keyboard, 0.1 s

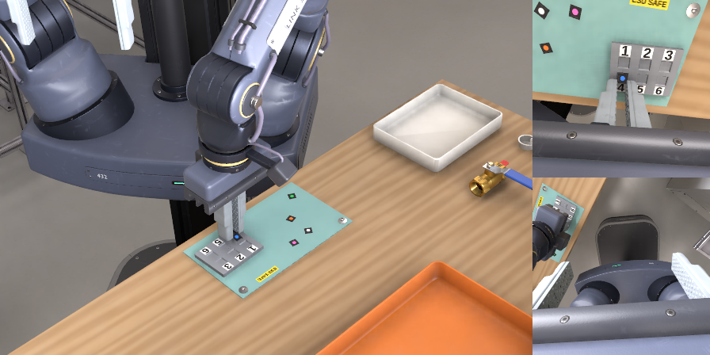R -244 504 894, 0 100 0, -98 0 18, 110. L -87 787 870, -5 100 5, -70 0 -72, 9. Camera 811, -3 63 78, 100 5 0

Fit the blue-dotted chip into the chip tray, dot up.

L> x2
